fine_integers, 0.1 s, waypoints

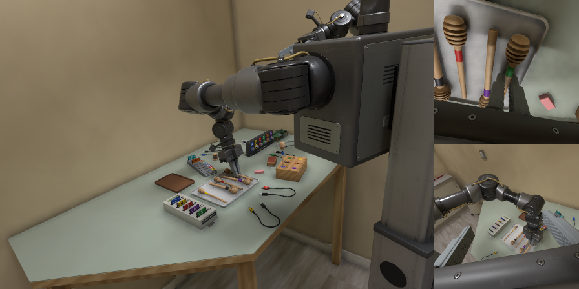R 395 -46 505, 33 88 -35, 93 -36 -4, 110. L 526 138 27, -24 -9 -97, 34 -94 0, 8. Base. Camera -371 644 543, 85 -40 -34, -46 -88 -11
39482,-4574,50530,-17868,-11790,-12017,11000,52638,13798,2719,30253,5327,-3939,848,0,0,0

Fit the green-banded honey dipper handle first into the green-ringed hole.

39434,-4557,50549,-17867,-11794,-12023,11000,52636,13798,4081,30249,5329,-3859,40,1,2,1
